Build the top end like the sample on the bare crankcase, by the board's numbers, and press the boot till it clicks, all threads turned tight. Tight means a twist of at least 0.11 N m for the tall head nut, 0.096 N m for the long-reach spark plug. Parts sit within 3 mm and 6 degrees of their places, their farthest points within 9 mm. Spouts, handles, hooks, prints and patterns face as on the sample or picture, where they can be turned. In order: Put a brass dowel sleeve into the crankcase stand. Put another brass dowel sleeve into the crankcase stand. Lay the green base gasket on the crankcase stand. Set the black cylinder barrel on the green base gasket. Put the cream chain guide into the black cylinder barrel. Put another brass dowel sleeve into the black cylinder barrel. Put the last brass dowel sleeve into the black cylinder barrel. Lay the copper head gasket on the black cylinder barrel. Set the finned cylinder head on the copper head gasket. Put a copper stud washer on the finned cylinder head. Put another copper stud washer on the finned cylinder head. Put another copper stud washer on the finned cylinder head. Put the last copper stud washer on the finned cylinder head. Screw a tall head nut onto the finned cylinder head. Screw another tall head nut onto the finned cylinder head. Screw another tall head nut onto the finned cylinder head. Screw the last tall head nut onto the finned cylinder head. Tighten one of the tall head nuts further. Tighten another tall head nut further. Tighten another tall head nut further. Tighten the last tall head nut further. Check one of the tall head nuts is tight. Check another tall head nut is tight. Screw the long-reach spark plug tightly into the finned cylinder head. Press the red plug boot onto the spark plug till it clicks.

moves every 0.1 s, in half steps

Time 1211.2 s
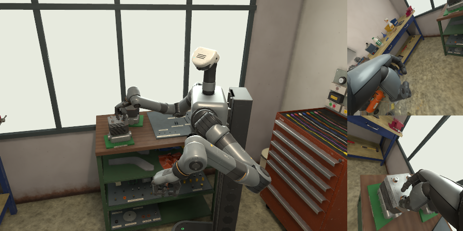C525 R417691639500600500415500552010t516527624i525564625m506544575r487540566e513684660 L496668435500600500597500475010t518472607i526435609m506456575r487460567e586668459

R533500509t502502500
R527500539t500501500
R514500551t499499500
R508500539 L501498503
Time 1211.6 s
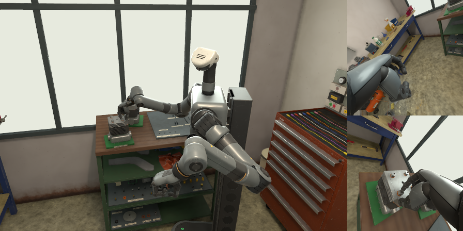C525 R421691644499600500415500552009t517529624i525566625m506544575r487540566e518685663 L496668435500600500597500475010t518472607i526435609m506456575r487460567e587668460

R506500515 L499498502
hold
hold
R497500497 L501502498
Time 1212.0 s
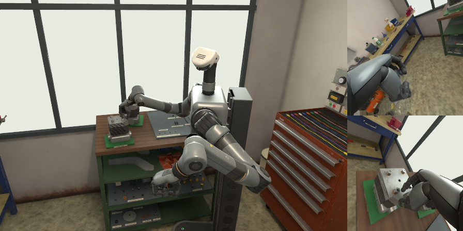C525 R422691646500600500415500552009t517528624i525564625m506544575r487540566e520685664 L496668435500600500597500475010t518472607i526435609m506456575r487460567e586668459

R498500499 L502500501
R490500503
R476500509
R467500497
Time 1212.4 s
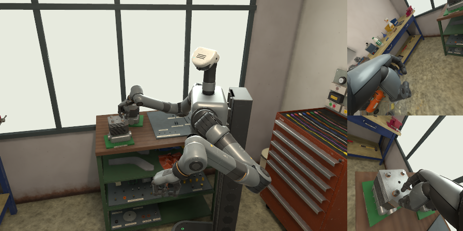C525 R420691647500600500415500553009t517528624i525564625m506544575r487540566e517684663 L496668435500600500597500475010t518472607i526435609m506456575r487460567e586668459

R467500474
R483500458
R502500450t504502500e489502490
R519500464t506506500
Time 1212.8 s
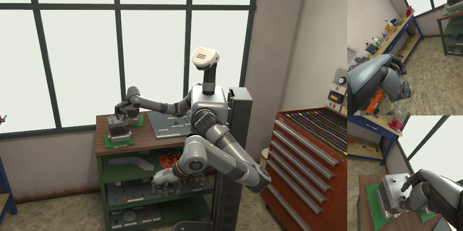C525 R417691640500600500415500552011t515526624i525564625m506544575r487540566e513684661 L496668435500600500597500475010t518472607i526435609m506456575r487460567e586668459

R532500494
R531500526t500501500
R519498549
R501500551i500498499
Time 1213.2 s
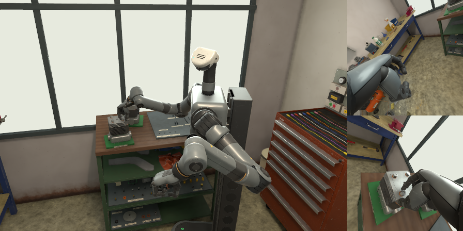C525 R421691643499600500415499552010t517529624i525568626m506544575r487540566e518684663 L496668435500600500597500475010t518472607i526435609m506456575r487460567e587668460

R482502534i500495499 L499498502
R469500504i500499500
R467500472
R480500453 L501502498
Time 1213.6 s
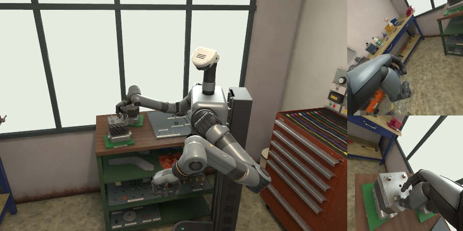C525 R417691646500600500415500553010t514528624i525564625m506544575r487540566e514683662 L496668435500600500597500475010t518472607i526435609m506456575r487460567e586667459

R500500449
R518498466t507504500
R532500494
R530500523t501501500
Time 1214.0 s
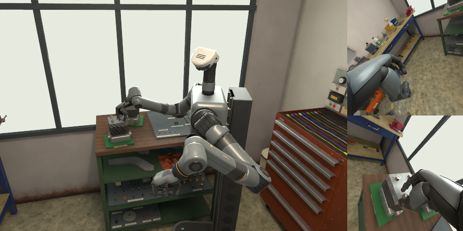C525 R419691639500600500415500552009t517528624i525564625m506544575r487540566e515685661 L496668435500600500597500475010t518472607i526435609m506456575r487460567e586668460

R518500546t499500500 L501498503
R501500551e514488520
R482502534
R468500506 L499500502
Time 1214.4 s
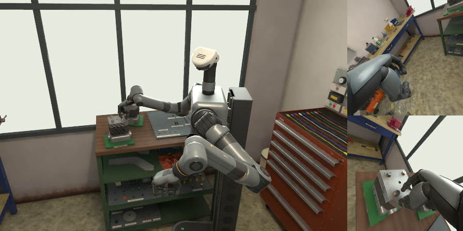C525 R420691647500600500415500553009t517528624i525564625m506544575r487540566e518683664 L496668435500600500597500475010t518472607i526435609m506456575r487460567e586667459

R467500474
R480498455 L499502496
R500498449
R519498464t507505500 L501500498
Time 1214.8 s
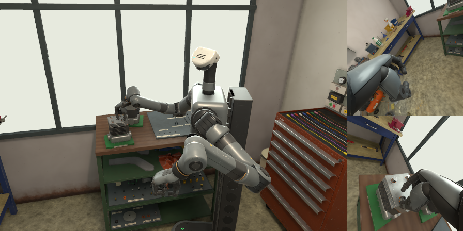C525 R417691640500600500415500553012t515526624i525564625m506544575r487540566e513684661 L496668435500600500597500475010t518472607i526435609m506456575r487460567e586668460

R532500494
R532500524t501501500
R520500547
R501502551
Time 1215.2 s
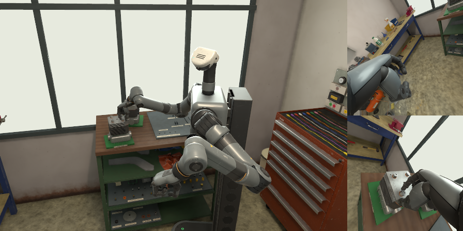C525 R421691643499600500415499552011t518529624i525568626m506544575r487540566e518685663 L496668435500600500597500475010t518472607i526435609m506456575r487460567e587668460

R482502534t499500500 L499498502
R468500506
R465500473
R480500453 L499502497
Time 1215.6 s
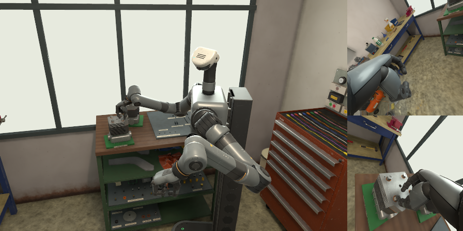C525 R417691646500600500415500552009t516528624i525564625m506544575r487540566e514683662 L496668435500600500597500475010t518472607i526435609m506456575r487460567e586667459

R500498449
R519498464t507505499e505504498
R532500494 L501502498
R532500524t501501500 L502500501
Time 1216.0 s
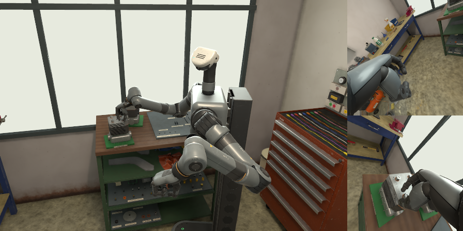C525 R419691639500600500415500552008t517529623i525564625m506544575r487540566e515684661 L496669435500600500597500475010t518472607i526435609m506456575r487460567e586667460

R520500547
R501500551
R482502534 L499498504
R468500506
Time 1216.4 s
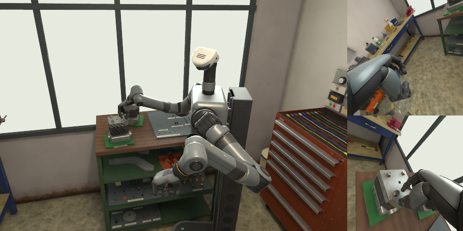C525 R420691647499600500415500552009t517529624i525564625m506544575r487540566e518684664 L496668435500600500597500475010t518472607i526435609m506456575r487460567e586667460

R467500472
R480498455 L499502496
R503498454
R513500475t507505499
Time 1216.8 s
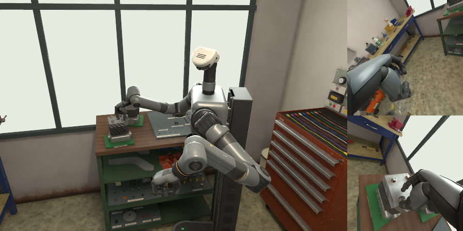C525 R417691641500600500415500552011t515526624i525564625m506544575r487540566e513684661 L496668435500600500597500475010t518472607i526435609m506456575r487460567e586667459

R510504508 L501500498
R507506523500486500500t500501500
R504504518500460500500 L501498504
R501500509500442500500t499500500
